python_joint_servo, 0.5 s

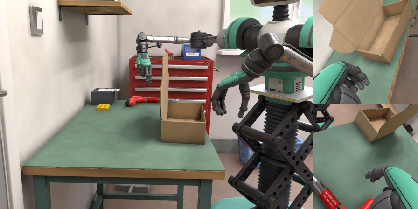R joints 31 86 -21 74 112 -91 -91, 402 -553 924, -3 -17 -98, 23 96 -18, 96, tips 15 -12 123, 24 106 124, 6 106 125, -10 40 66, -22 39 60. L joints 48 46 -22 93 83 -90 -44, 523 243 936, 0 1 -100, -34 94 1, 40, tips 15 -19 124, 21 -74 125, 5 -74 125, -12 -75 122, -28 -77 109. Torso joints 234. Base. Camera 1145 887 1152, -48 -85 -22, -87 49 2
right.servo_j([0.543, 1.493, -0.367, 1.288, 1.958, -1.586, -1.581])
right.gripper.move(0.096)
right.move_thumb(0.015, -0.012, 0.123)
right.move_index(0.024, 0.106, 0.124)
right.move_middle(0.006, 0.106, 0.125)
right.move_ring(-0.010, 0.040, 0.066)
right.move_little(-0.022, 0.039, 0.060)
left.servo_j([0.841, 0.799, -0.385, 1.626, 1.452, -1.571, -0.775])
left.gripper.move(0.040)
left.move_thumb(0.015, -0.019, 0.124)
left.move_index(0.021, -0.074, 0.125)
left.move_middle(0.005, -0.074, 0.125)
left.move_ring(-0.012, -0.075, 0.122)
left.move_little(-0.028, -0.077, 0.109)
torso.move(0.234)
base.move(0.000, 0.000, 0.000)

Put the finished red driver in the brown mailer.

right.servo_j([0.746, 1.271, -0.401, 0.991, 1.703, -1.683, -1.706])
right.gripper.move(0.074)
right.move_thumb(0.014, 0.004, 0.124)
right.move_index(0.024, 0.093, 0.125)
right.move_middle(0.006, 0.090, 0.125)
right.move_little(-0.021, 0.039, 0.060)
left.servo_j([0.839, 0.801, -0.383, 1.627, 1.453, -1.570, -0.776])
left.move_thumb(0.016, -0.018, 0.124)
left.move_index(0.021, -0.073, 0.125)
left.move_middle(0.005, -0.073, 0.125)
left.move_ring(-0.012, -0.074, 0.122)
